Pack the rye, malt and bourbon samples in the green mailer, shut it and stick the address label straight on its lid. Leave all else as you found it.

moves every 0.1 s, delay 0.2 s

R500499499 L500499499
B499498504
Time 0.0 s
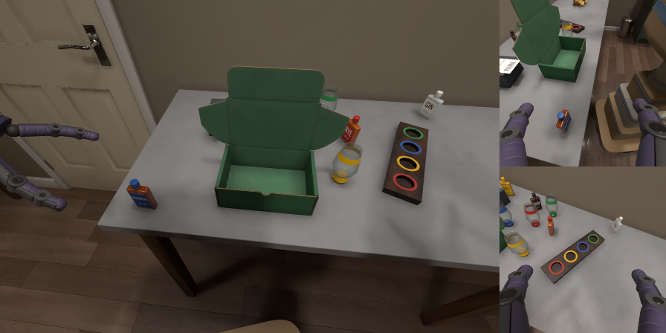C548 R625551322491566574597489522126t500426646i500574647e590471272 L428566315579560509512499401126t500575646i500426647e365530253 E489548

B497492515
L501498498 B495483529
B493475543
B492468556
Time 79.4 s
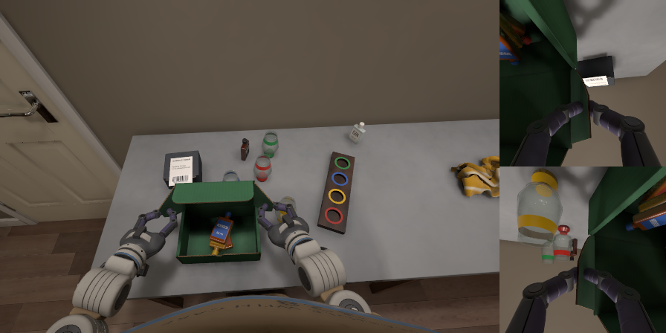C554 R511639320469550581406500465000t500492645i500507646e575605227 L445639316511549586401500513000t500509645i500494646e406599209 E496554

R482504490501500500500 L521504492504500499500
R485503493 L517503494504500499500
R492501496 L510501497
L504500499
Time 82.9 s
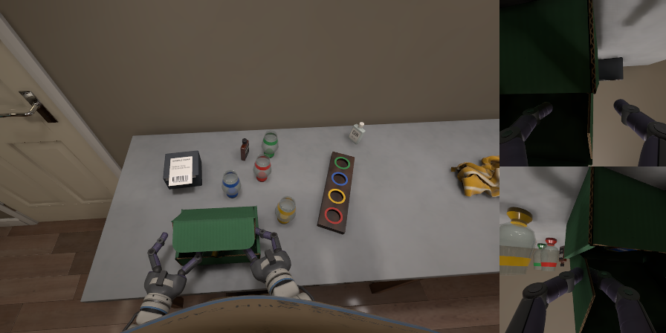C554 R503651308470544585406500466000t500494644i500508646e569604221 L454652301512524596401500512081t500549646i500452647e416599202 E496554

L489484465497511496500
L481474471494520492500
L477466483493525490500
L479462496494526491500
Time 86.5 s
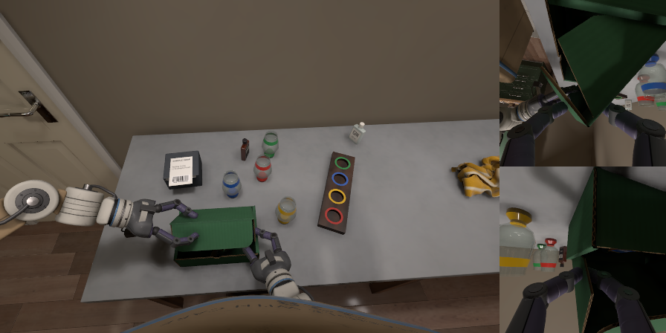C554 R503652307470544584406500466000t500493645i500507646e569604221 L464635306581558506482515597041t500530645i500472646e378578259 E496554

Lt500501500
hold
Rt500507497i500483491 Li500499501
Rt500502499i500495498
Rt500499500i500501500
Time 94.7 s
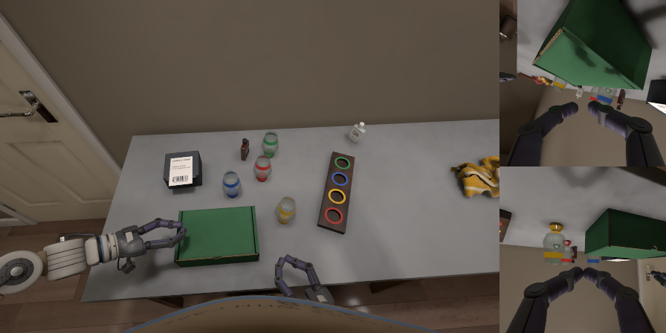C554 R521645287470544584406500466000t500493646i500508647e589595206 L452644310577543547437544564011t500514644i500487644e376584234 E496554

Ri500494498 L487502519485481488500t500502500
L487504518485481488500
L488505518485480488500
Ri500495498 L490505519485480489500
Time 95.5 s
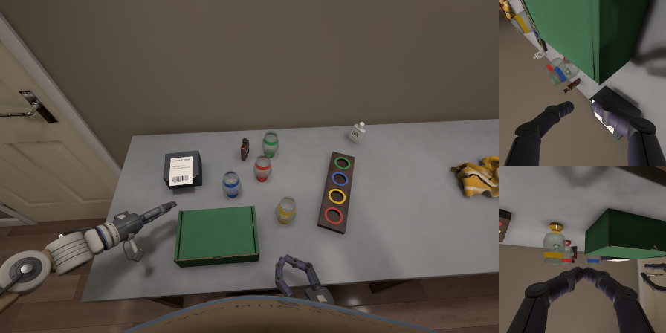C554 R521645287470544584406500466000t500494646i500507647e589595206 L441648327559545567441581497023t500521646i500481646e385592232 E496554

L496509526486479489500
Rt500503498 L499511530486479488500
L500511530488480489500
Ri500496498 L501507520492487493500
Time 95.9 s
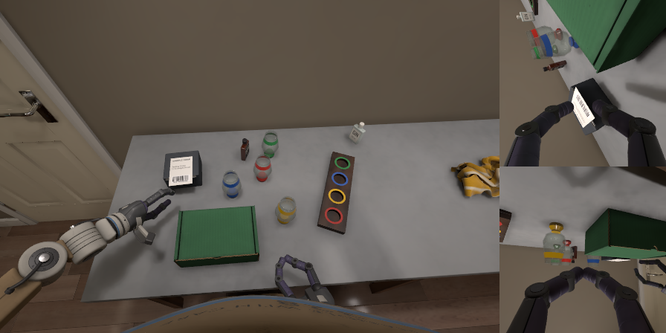C554 R521645287470544584406500466000t500493646i500507647e589595206 L439652336547551572458585468023t500521646i500481646e391596235 E496554

hold
Rt500502499
hold
hold
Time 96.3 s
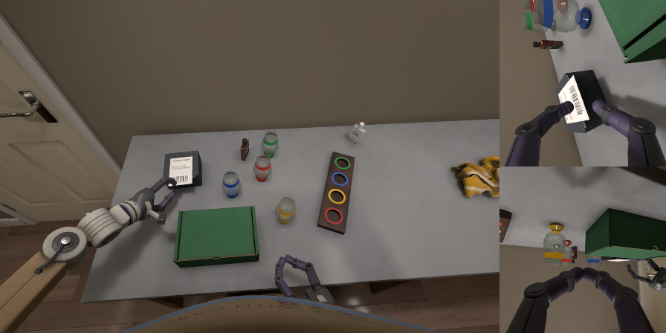C554 R521645287470544584406500466000t500493646i500507647e589595206 L438655344539555574475584451023t500521646i500481646e397599241 E496554

hold
L501503507
L502507514
L503506516
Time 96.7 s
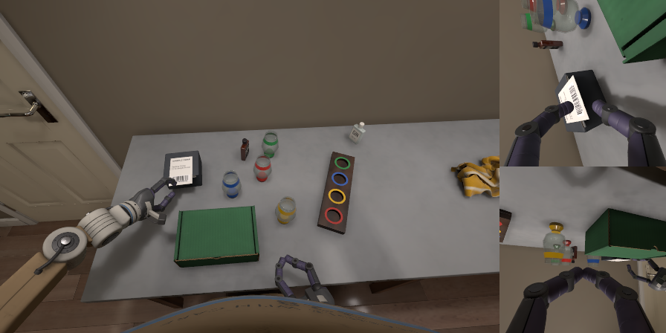C554 R521645287470544584406500466000t500493646i500506646e589595206 L438656344539555574475584452023t500521646i500481646e398599241 E496554

L503503513
L502502512
L502501510
L502500506
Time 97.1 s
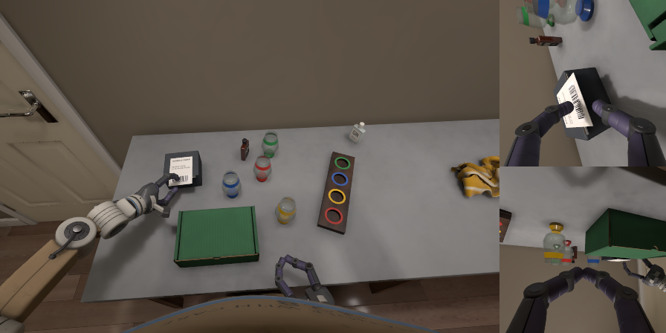C554 R521645287470544584406500466000t500493646i500506646e589595206 L439658351539555574475584452023t500521646i500481646e401599247 E496554

hold
hold
hold
hold
hold
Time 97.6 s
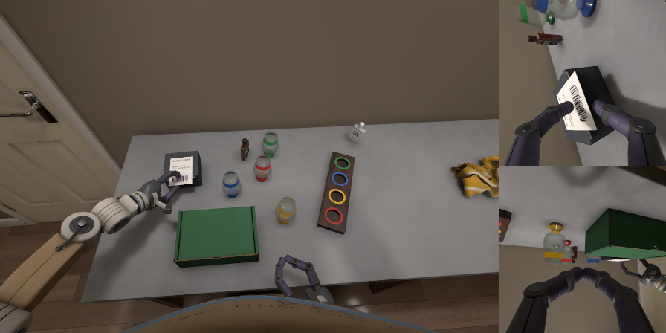C554 R521645287470544584406500466000t500493646i500506646e589595206 L440659353539555574475584452023t500521646i500481646e402599251 E496554

Ri500497498 L500498499
L499498499
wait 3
Lt500495500i500505500
hold
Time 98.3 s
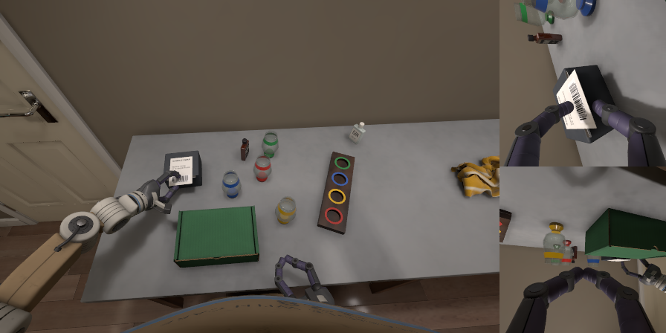C554 R521645287470544584406500466000t500493646i500507646e589595206 L439659353539555574475584452023t500521646i500481646e402599251 E496554

Lt500495500i500505500
Lt500495500i500505500
Lt500495500i500505500
Lt500495500i500505500
Lt500495500i500505500
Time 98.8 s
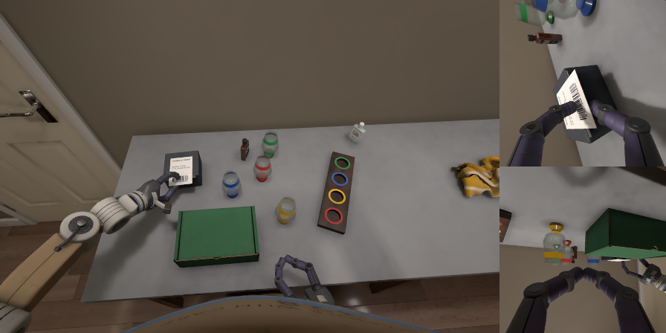C554 R521645287470544584406500466000t500493646i500507646e589595206 L439659353539555574475584452010t500514646i500487647e402599251 E496554

Lt500495500i500505500
Lt500495500i500505500
Lt500498499i500503498
Lt500496497i500509495
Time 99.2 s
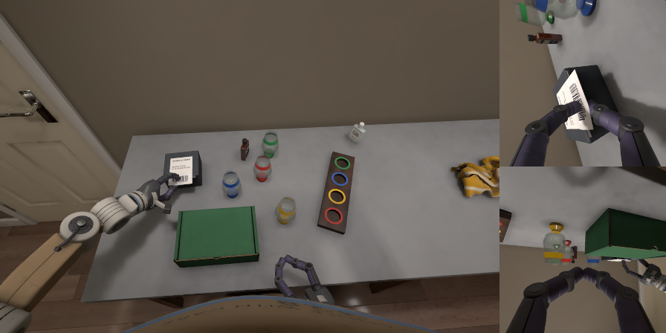C554 R521645287470544584406500466000t500493646i500507646e589595206 L439659353539555574475584452001t500509646i500491647e402599251 E496554

Lt500493495i500513493
R501499505499496501500 L501496498t500492496i500513494
R502498515497489502500 L501491497
R502496523496484502500 L501487495500500501500
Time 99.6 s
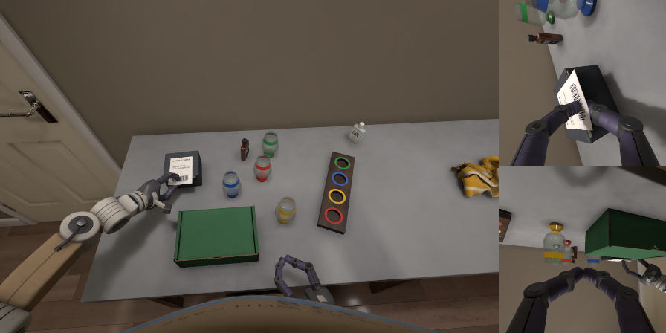C554 R521645287469544584406500466000t500493646i500507646e590595207 L439659354539554574475584452000t500508645i500492646e402599251 E496554

R501495525497482501500 L502483494
R498494524497482501500 L502478492t500495498
R495494524498482500500 L501473490
R491494524498481499500 L502470487
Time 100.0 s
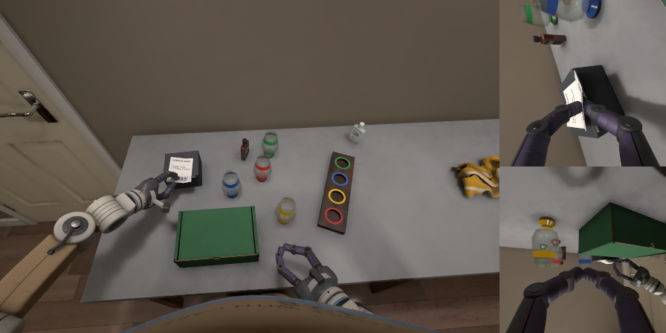C554 R521644296451547573416496446000t500493646i500507646e604595223 L439653352539555574474584452000t500506645i500493646e399598247 E496554

R487494521499481498500 L504470485
R483492519500482497500 L511475477503501500500
R481492517500482496500 L520482467507503500500
R479492515499482496500 L527489459510503500500
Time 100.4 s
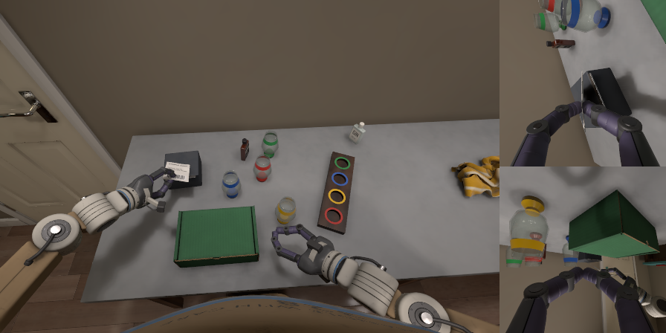C554 R516642306435550557433496426000t500493646i500507646e610593241 L441641346539555574474584452000t500506645i500494646e395598239 E496554

R478491515499481495500 L530493454510502500500
R477490513498482494500 L531496455509501500500
R477489512498482494500 L531499456508501501500
R475489511498483493500 L532500455507501501500
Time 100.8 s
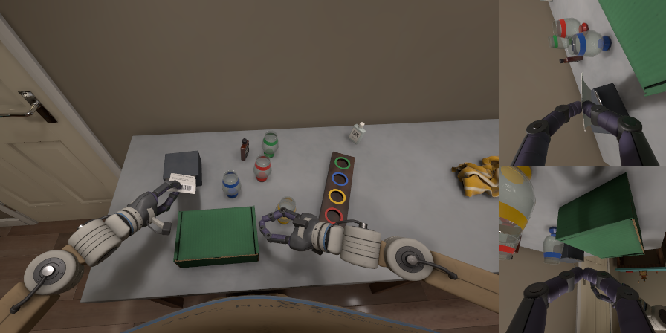C554 R507639312426555539453500412000t500493646i500507646e607592260 L452637329541546579472589463000t500506645i500494646e398599221 E496554

R474488510498483491500 L533501456505500501500
R473487510497484490500 L533506459505500501500
R472486511497484490500 L533515461505501500500
R478489507498488492500 L524516471504501500500
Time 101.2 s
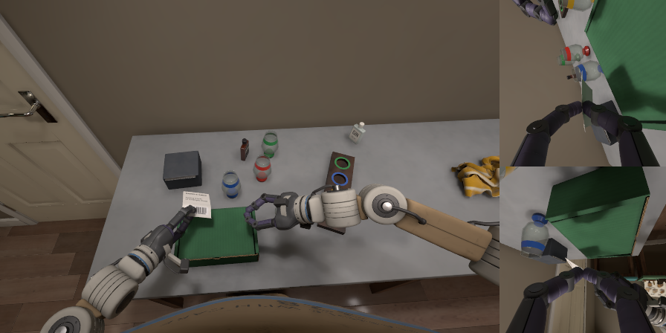C554 R496635317425564519476501403000t500493646i500507646e596587280 L465638311541539582471591471000t500506645i500494646e408599205 E496554

R489493503499494495500 L512509485
hold
L501499499
hold
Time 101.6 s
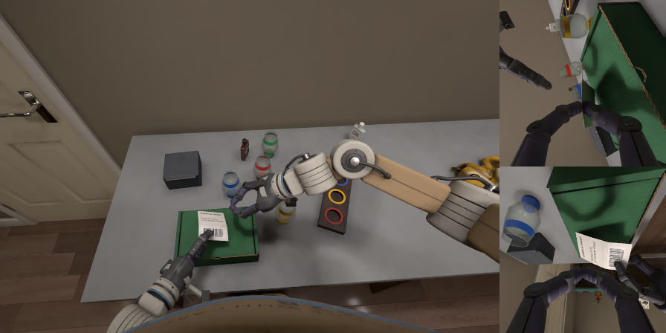C554 R489632319430571508489500401000t500493646i500507646e588583289 L473643302542536584470592476000t500506645i500494646e413598200 E496554

hold
hold
R499498498
hold
hold
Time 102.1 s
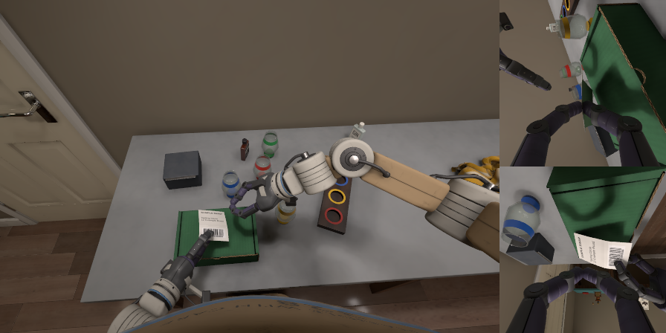C554 R489632319430571508489500401000t500493646i500507646e587583290 L473643302542536583470592475000t500506645i500494646e413598200 E496554

R500499499
hold
R499500499 L500499499501500498500
R496506499 L499501499501500490500
R493512500 L499504500502500481500
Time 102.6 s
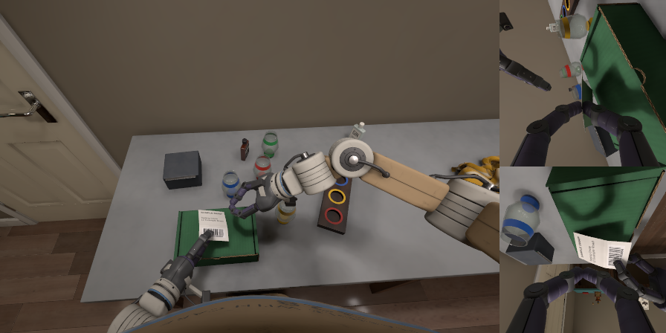C554 R489632319430571508489500401000t500493646i500507646e587583290 L473643302542535583471593476000t500506645i500494646e413598200 E496554

R491516500 L498506501502499476500
R491516500 L499506500502499477500
R491516500 L499506500500500485500
R492516501 L500506501497500495500
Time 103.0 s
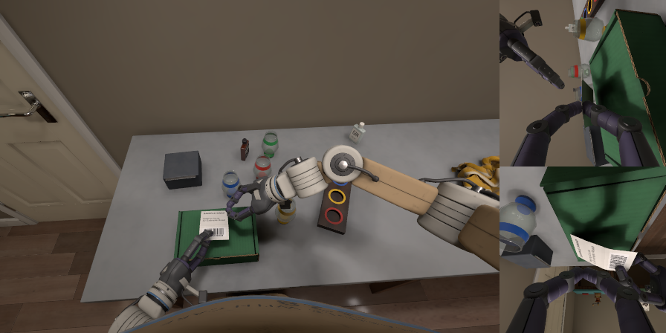C554 R486639320430571507489500401000t500493646i500507646e583585289 L473645302550519585500598478000t500506645i500494646e412599203 E496554

R492516501 L500504504490500499500
R492515500 L500502506484500499500
R494509499500499500500 L500500504487500499500
L500499501495500500500
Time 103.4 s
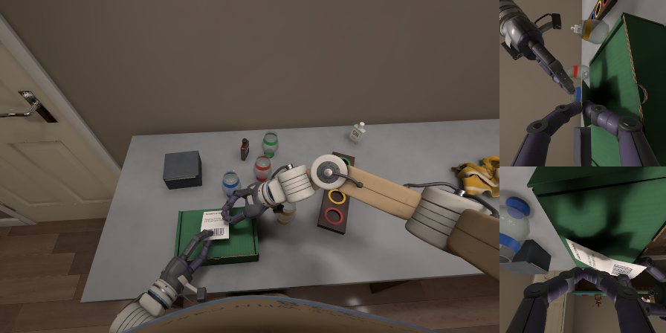C554 R482645320430571507489500401000t500493646i500507646e580587288 L473647304551524583506595469000t500506645i500494646e412600204 E496554

hold
hold
hold
R501499499
hold
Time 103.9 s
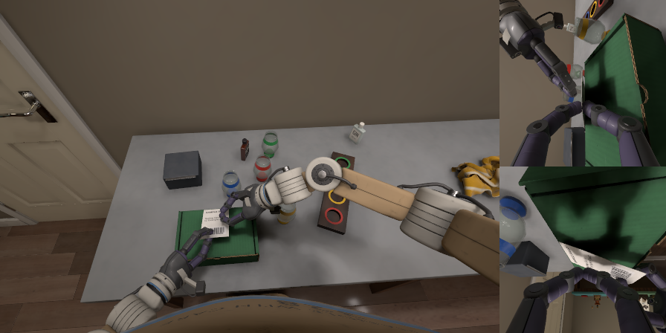C554 R481647320430571507490500400000t500493646i500507646e577587288 L473647305551531580506592461000t500506645i500494646e411600205 E496554

L501499500
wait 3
R490509500
R481519501
R484519500
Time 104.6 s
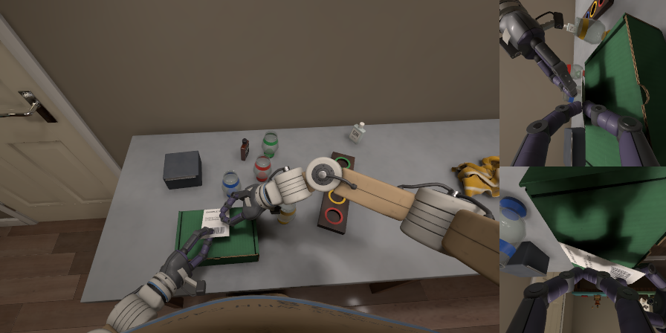C554 R482647320430571507490500400000t500493646i500507646e578587288 L473647305551531580506592461000t500506645i500494646e411600205 E496554

R494514500
R500510500
R501507501
Rt500505498i500492497
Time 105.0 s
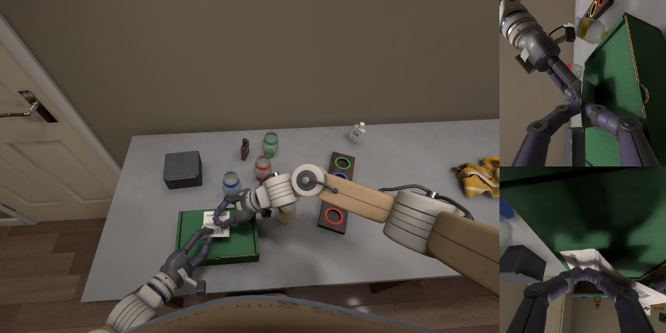C554 R476654321430571506490499400000t500493646i500507646e570588288 L473648305551531580506592461000t500506645i500494646e412600205 E496554

Rt500507497i500487494
hold
hold
Ri500486495 Lt500496498i500509496
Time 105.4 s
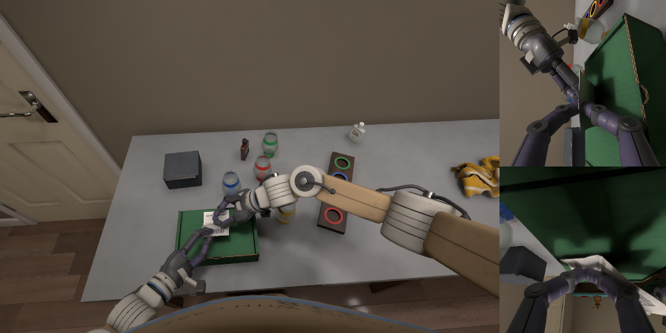C554 R476655322429570507490500400000t500495644i500507646e569588288 L473648305551531580506592461000t500506645i500494646e411600206 E496554

Lt500499500i500503499
Rt500507498 Lt500501500i500499500
Lt500503500i500497500
Ri500486494 Lt500505500i500495500
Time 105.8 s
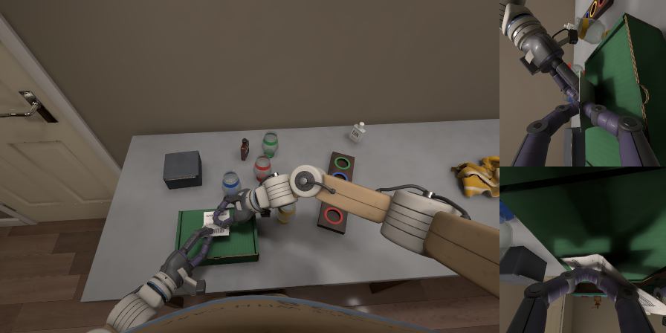C554 R476655322429570507490500400000t500495644i500507646e569588288 L473648305551531581506592461000t500506645i500493646e411600206 E496554

Lt500508501i500494500
Lt500508501
Lt500508502
L501499499t500506502i500498501
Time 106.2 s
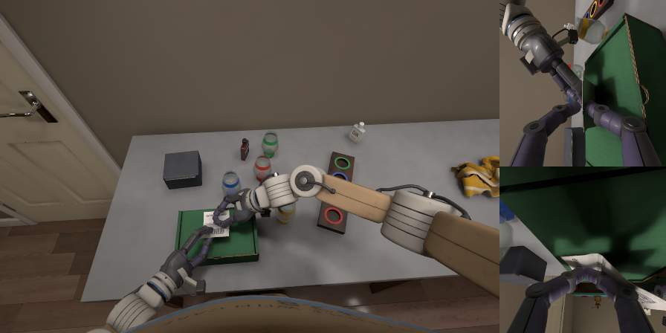C554 R476655322429570507490500400000t500496645i500507646e569588288 L473648305551531580506592461007t500512645i500488646e411600206 E496554

L501498497
L502498496t500503501
L502498494
R502505498 L501497493t500500501
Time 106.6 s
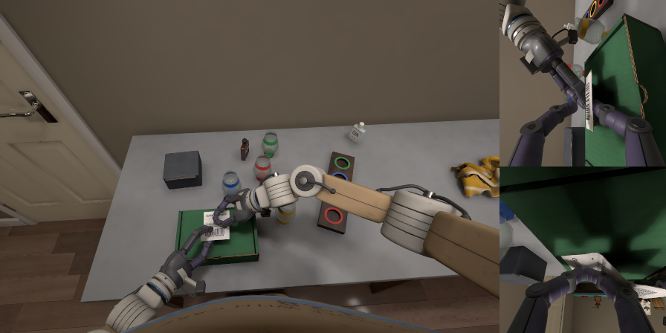C554 R476655322429570507490500400000t500496645i500507646e569588288 L473647304551531580506592461016t500518647i500485647e411599205 E496554

L501497491t500499500
L502497488t500497499
L503497483t500494498
L502496480t500493498
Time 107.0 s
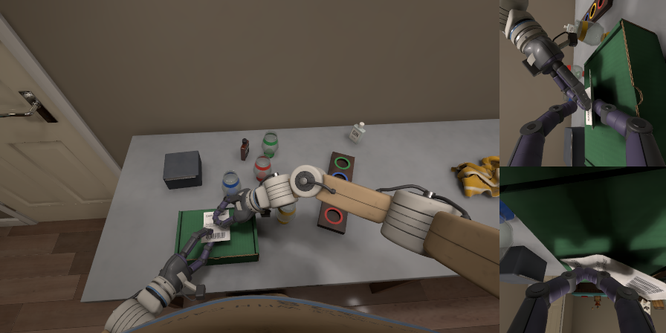C554 R475655322429570507491500400000t500496645i500507646e569588288 L473647302550531581506592461019t500521648i500485647e411598202 E496554

L502494476t500492497
L503491475t500491497
L501494486t500498499
L500498496t500501501
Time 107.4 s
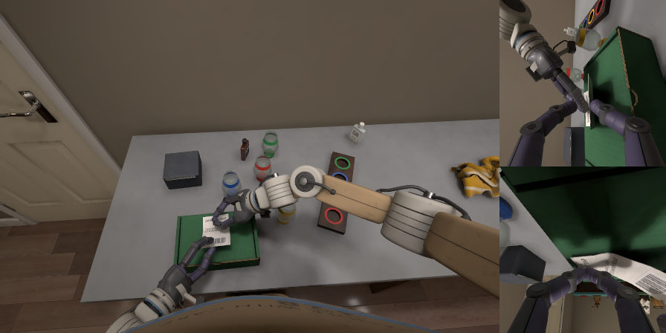C554 R475655322429570506491499400000t500496645i500508647e569588288 L474645294551531580506592461013t500515646i500485647e410595196 E496554

Lt500502501
hold
hold
hold
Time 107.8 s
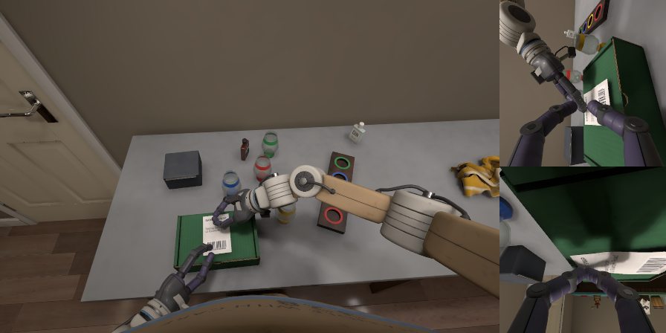C554 R475655322429570506491500400000t500496645i500508647e569588288 L474645292551531580506592461013t500515646i500485647e410595196 E496554

hold
hold
hold
R503497491500499498500 L483493502502506503500t500511500i500489500
R504490482500498498500 L467487503504512506500t500523500i500477500
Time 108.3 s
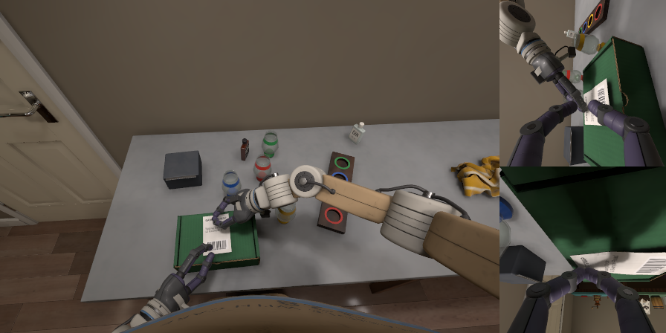C554 R475655322429570506491500400000t500496645i500508647e569588288 L474645292551531580506592461013t500515646i500485647e410595196 E496554

R502487473 L459483503505514507500
R503491468 L458482502505515507500
R503502474 L459482502505515507500
R502510487 L460482503505515507500
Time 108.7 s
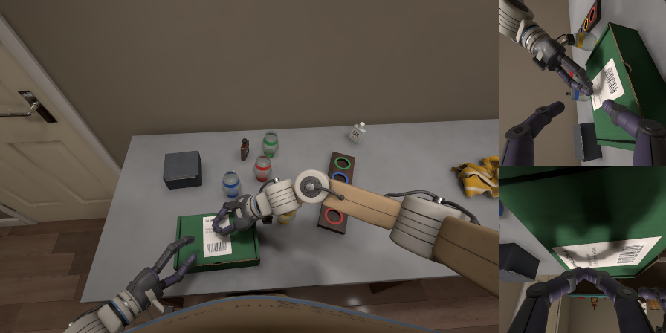C554 R477652312430571505492500400000t500495645i500507647e575591284 L459639293562531572490594467056t500537646i500464647e390587201 E496554

R501511496 L461483503505514507500
R502508498 L462484503505513507500
Rt500502499i500494498 L476489502503508504500
Rt500505498i500490496 L493495500501503501500
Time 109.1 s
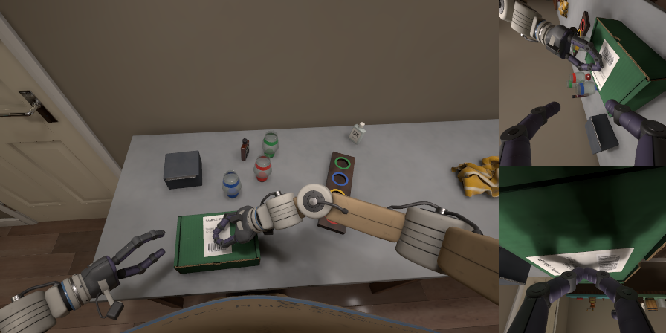C554 R477655309429571505492500400000t500496645i500507647e576592282 L442632294572534560475594477059t500538646i500462647e372574210 E496554

Rt500507497i500486494 L501498499
R502501499
R502495498
R502489495
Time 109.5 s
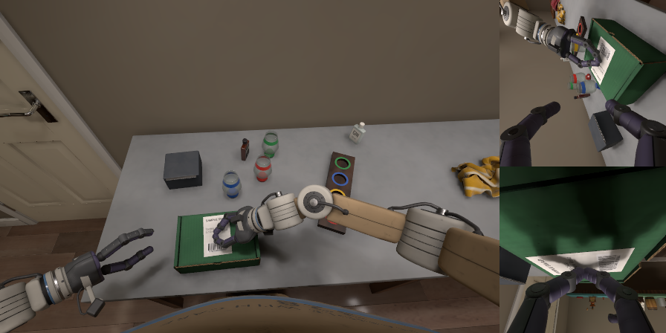C554 R477655309429571505492500400000t500495645i500507647e576592282 L440631295574534558473594479059t500538646i500462647e370572212 E496554

R503487483
R505493471
R504503475
R502511487
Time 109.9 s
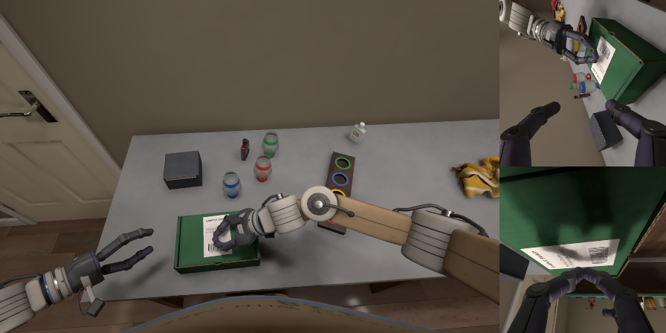C554 R478652302430571505492500400000t500495646i500506647e579593279 L440631294574534558473594479059t500538646i500462647e370572211 E496554

R501511496
R501506499
R501503499t500503499i500494498
Rt500503499i500492497
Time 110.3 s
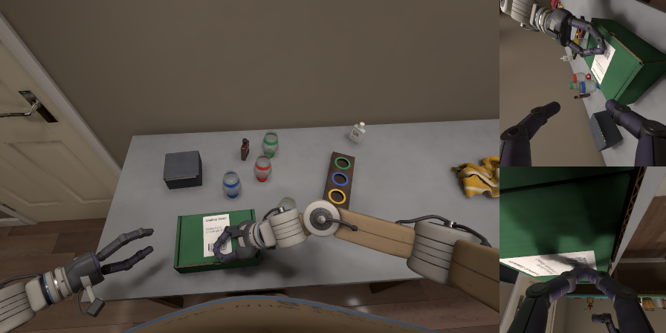C554 R478655299430571505492500400000t500495645i500507647e579595277 L440631295574534558473594479059t500538646i500462647e370572211 E496554

Rt500507497i500487494
R501501499t500508496i500486493
R501494499
R502487499
R502488500
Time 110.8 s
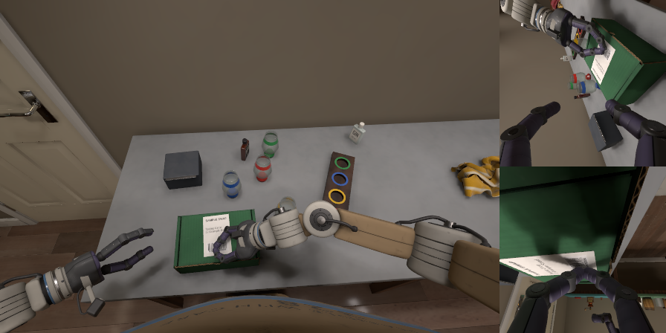C554 R478655299430571505492500400000t500495645i500507647e579595277 L440631295574534558473594479059t500538646i500462647e370572211 E496554

R501494499
hold
hold
L501499499
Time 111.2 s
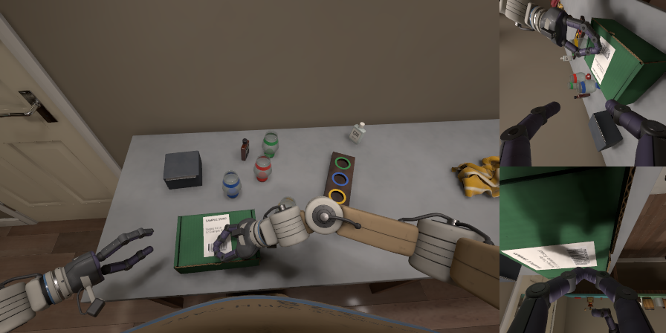C554 R478652299430571505492500400000t500495645i500507647e580594278 L440631295574534558473594479059t500538646i500462647e370572211 E496554

hold
Rt500502499i500494498
Ri500495498 L502499498
Rt500502499
Rt500502499
Ri500495498
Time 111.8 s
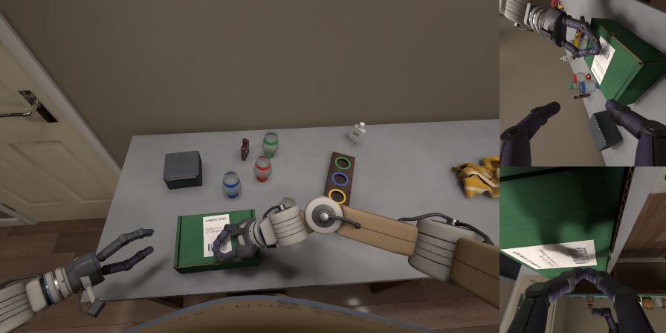C554 R478652299430571505492500400000t500494646i500507647e580594278 L440631294574534558473594479059t500538646i500462647e371573211 E496554

hold
R504492499t500499499i500499498
R510479499501501501500t500486501i500513500
R523474500501504502500t500472501i500528501
R540480500501507503500t500470500i500531500
R552486500501509504500i500522500
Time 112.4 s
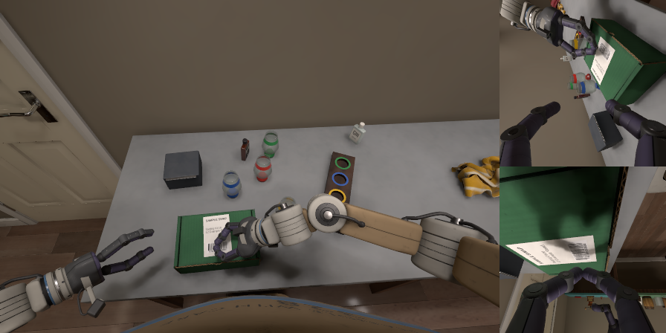C554 R481647299429570507491500400009t500486646i500512646e586593278 L440631294574534558474594479059t500538646i500462647e371573211 E496554

R555488499501510504500
R555489500501511504500t500498500
R555489500501511504500
R556489500501510504500t500501500i500500499
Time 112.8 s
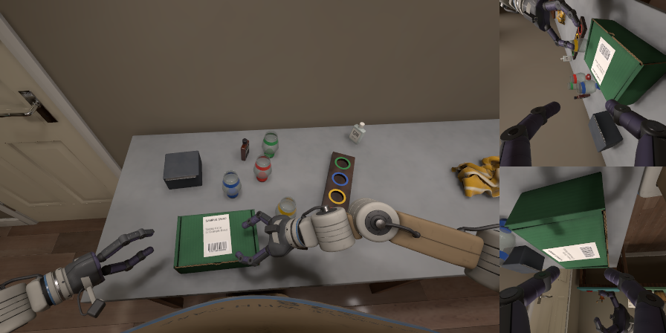C554 R501641300428567517478501403061t500461646i500538647e608589267 L440631294574534558473594479059t500538646i500462647e370573211 E496554

R556488501501510504500
R556489501502510504500
R555489501502511505500
R556489500502511505500
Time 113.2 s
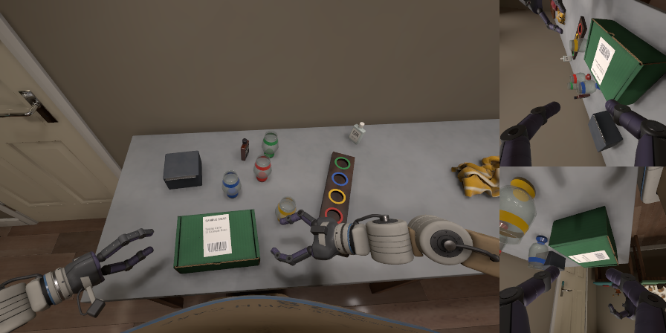C554 R524636300428563529463501407060t500461646i500538646e626576255 L440631294574534558473594479059t500538646i500462647e370573211 E496554

R555489500502510504500
R543491501501508503500
R522495500
R506498500
